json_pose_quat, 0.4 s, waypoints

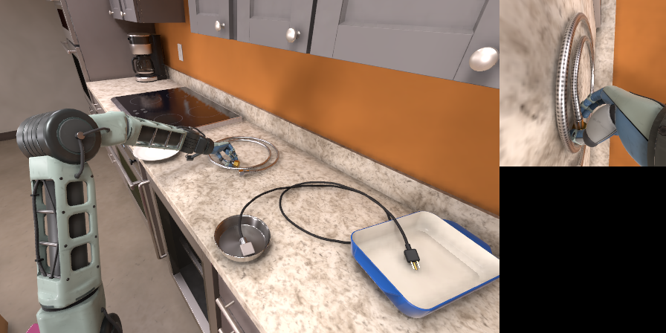R 933 -259 15, -8 -71 -70, 97 -22 11, 29, tips 13 19 104, 20 60 106, 5 60 106, -9 34 55, -18 33 50. Camera 70 -448 550, 84 11 -53, 15 -99 2
{"arm": {"position": [0.933, -0.259, 0.015], "rotation": [0.279, 0.733, 0.559, -0.269], "gripper": 0.029, "thumb": [0.013, 0.019, 0.104], "index": [0.020, 0.060, 0.106], "middle": [0.005, 0.060, 0.106], "ring": [-0.009, 0.034, 0.055], "little": [-0.018, 0.033, 0.050]}}

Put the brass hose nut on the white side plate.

{"arm": {"gripper": 0.011, "thumb": [0.013, 0.026, 0.105], "index": [0.020, 0.050, 0.106], "middle": [0.005, 0.050, 0.106], "little": [-0.017, 0.033, 0.050]}}
